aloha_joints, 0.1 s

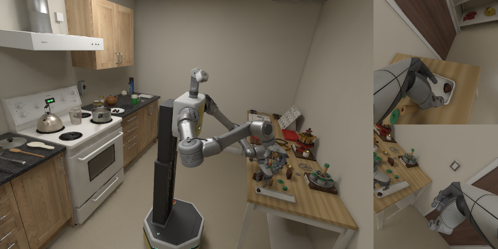R joints 37 84 -20 123 79 -72 31, 588 -389 1243, 0 0 -100, 96 30 0, 33, tips 15 26 134, 25 75 135, 7 75 135, -11 43 71. L joints 51 18 -65 89 35 -69 38, 626 -65 908, -12 10 -99, -78 60 15, 22, tips 14 -24 134, 16 -78 135, 6 -47 80, -11 -43 72. Torso joints 854. Base. Camera 360 -1341 1772, -22 90 -37, 96 27 9
[0.883, 0.319, -1.141, 1.556, 0.618, -1.197, 0.671, 0.22, 0.014, -0.024, 0.134, 0.016, -0.078, 0.135, 0.006, -0.047, 0.080, -0.011, -0.043, 0.072, 0.651, 1.470, -0.343, 2.148, 1.374, -1.253, 0.540, 0.32, 0.015, 0.026, 0.134, 0.025, 0.075, 0.135, 0.007, 0.075, 0.135, -0.011, 0.043, 0.071, 0.854, 0.000, 0.000, 0.000]

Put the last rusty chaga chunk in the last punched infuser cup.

[0.909, 0.302, -1.175, 1.519, 0.678, -1.154, 0.601, 0.21, 0.014, -0.024, 0.134, 0.016, -0.077, 0.136, 0.006, -0.047, 0.080, -0.011, -0.043, 0.072, 0.652, 1.470, -0.343, 2.149, 1.376, -1.254, 0.541, 0.31, 0.014, 0.026, 0.134, 0.025, 0.075, 0.135, 0.007, 0.075, 0.135, -0.011, 0.043, 0.071, 0.854, 0.000, 0.000, 0.000]
